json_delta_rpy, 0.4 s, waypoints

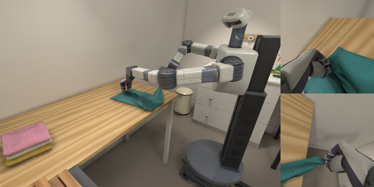R 511 -156 803, 0 0 -100, 71 -70 0, 0, tips 13 39 125, 22 50 126, 3 49 126, -12 47 121, -27 49 109. L 730 118 806, 0 0 -100, -81 59 0, 0, tips 16 -40 124, 22 -54 126, 2 -49 126, -12 -46 122, -28 -49 109. Base. Camera 232 1142 1315, 33 -85 -42, -93 -36 1

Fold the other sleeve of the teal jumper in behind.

{"right": {"position": {"x": -1.0, "y": -0.1, "z": 0.4}, "grip": 0.01, "thumb": {"thumb_x": 6.1, "thumb_y": 36.3, "thumb_z": -19.2}, "index": {"index_x": -3.8, "index_y": -20.5, "index_z": -10.4}, "middle": {"middle_x": 1.5, "middle_y": -10.2, "middle_z": -5.8}, "ring": {"ring_x": 0.0, "ring_y": 0.9, "ring_z": 0.2}, "little": {"little_x": 0.1, "little_y": 0.0, "little_z": 0.0}}, "left": {"position": {"x": 1.5, "y": 1.5, "z": -0.7}, "rotation": {"roll": 0.0, "pitch": 0.0, "yaw": 1.1}, "thumb": {"thumb_x": 3.3, "thumb_y": -34.6, "thumb_z": -18.4}, "index": {"index_x": -2.0, "index_y": 20.1, "index_z": -9.2}, "middle": {"middle_x": 3.5, "middle_y": 11.4, "middle_z": -6.1}, "little": {"little_x": 0.1, "little_y": 0.0, "little_z": 0.0}}}
